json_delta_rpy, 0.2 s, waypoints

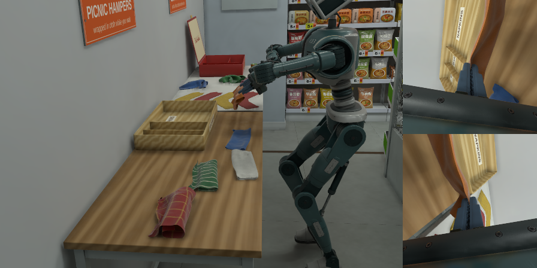R 455 -117 170, 85 0 -53, 53 -1 85, 3. L 455 29 169, 84 -1 -54, -54 0 -84, 2. Base. Camera 348 2131 706, 14 -93 -34, -99 -13 -4

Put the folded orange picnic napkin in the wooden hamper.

{"right": {"position": {"x": 2.6, "y": 0.9, "z": -1.5}, "rotation": {"roll": -0.1, "pitch": 0.2, "yaw": 0.0}, "grip": 0.01}, "left": {"position": {"x": 2.9, "y": 1.9, "z": -0.9}, "rotation": {"roll": -0.4, "pitch": -0.3, "yaw": 0.0}, "grip": 0.00}, "base": {"forward": 83.5, "left": 33.5, "turn_left": -0.3}}
